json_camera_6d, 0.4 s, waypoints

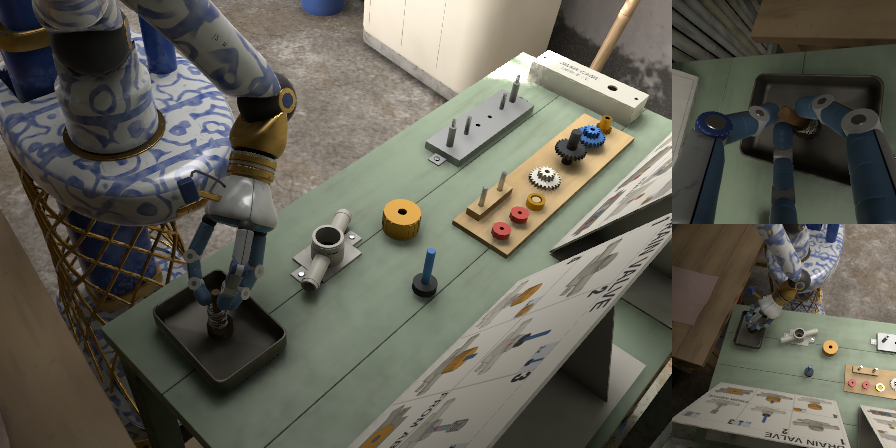R -139 90 811, -21 98 -7, -37 -1 93, 14, tips 0 -12 146, 18 9 147, -11 5 147. Camera 717, 3 -70 -71
{"arm": {"position": [-0.139, 0.090, 0.811], "rotation": [-0.905, -0.221, -0.365, -0.371, -0.011, 0.928], "gripper": 0.014, "thumb": [0.000, -0.012, 0.146], "index": [0.018, 0.009, 0.147], "middle": [-0.011, 0.005, 0.147]}}

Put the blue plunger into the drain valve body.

{"arm": {"position": [-0.139, 0.090, 0.811], "rotation": [-0.904, -0.221, -0.365, -0.372, -0.008, 0.928], "gripper": 0.043, "thumb": [0.000, -0.028, 0.146], "index": [0.027, 0.016, 0.146], "middle": [-0.025, 0.014, 0.147]}}
